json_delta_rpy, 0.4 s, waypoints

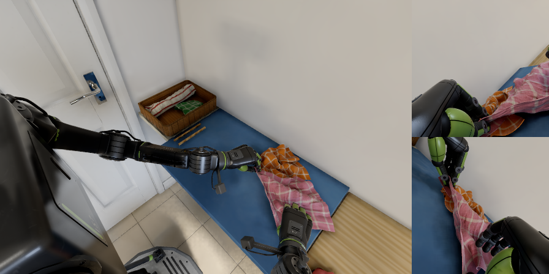R 488 -222 26, 38 16 -91, 84 34 41, 41, tips 17 19 124, 21 75 125, 4 75 125, -13 75 121, -28 78 109. L 553 -52 67, 51 -23 -83, -75 36 -56, 0, tips 15 -41 125, 22 -52 126, 4 -48 126, -12 -47 122, -28 -49 109. Base. Camera 162 -265 669, 44 54 -72, 75 -66 -4

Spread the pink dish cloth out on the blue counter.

{"right": {"position": {"x": -8.5, "y": 1.2, "z": -3.1}, "rotation": {"roll": -0.6, "pitch": 0.9, "yaw": 0.5}, "grip": 0.52, "thumb": {"thumb_x": -4.3, "thumb_y": -10.0, "thumb_z": 0.3}, "index": {"index_x": 0.0, "index_y": -0.5, "index_z": 0.0}, "middle": {"middle_x": 0.0, "middle_y": -0.2, "middle_z": -0.7}, "little": {"little_x": 0.1, "little_y": -0.5, "little_z": -0.1}}, "left": {"position": {"x": -6.1, "y": 2.2, "z": -3.4}, "rotation": {"roll": 0.1, "pitch": 0.1, "yaw": 0.5}, "thumb": {"thumb_x": 2.6, "thumb_y": -24.5, "thumb_z": -10.4}, "index": {"index_x": -2.8, "index_y": 14.6, "index_z": -6.1}, "middle": {"middle_x": 0.8, "middle_y": 8.2, "middle_z": -4.4}, "ring": {"ring_x": 0.0, "ring_y": 0.1, "ring_z": 0.0}, "little": {"little_x": -0.1, "little_y": 0.1, "little_z": 0.0}}}
